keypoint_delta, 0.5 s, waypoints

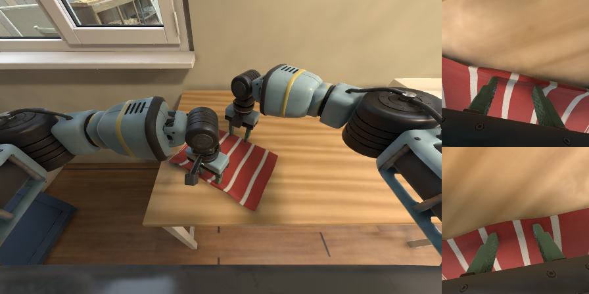R 72 422 414, -2 100 -2, 85 1 -53, 55. L -34 422 237, 2 100 3, -84 0 54, 55. Base. Head 0 50. Camera 1249, 0 77 64, 100 0 0

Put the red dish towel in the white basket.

R500510500 L500510501 B500500500
